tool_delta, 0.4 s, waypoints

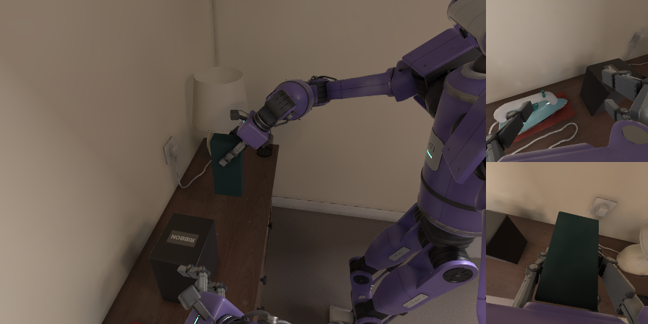R -54 536 744, -63 77 11, 18 0 98, 54. L -143 552 252, -69 54 48, 45 -20 87, 128. Camera 832, 0 61 80, 100 1 0

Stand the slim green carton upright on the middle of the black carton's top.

R589376436499501502496 L500500500500500500501
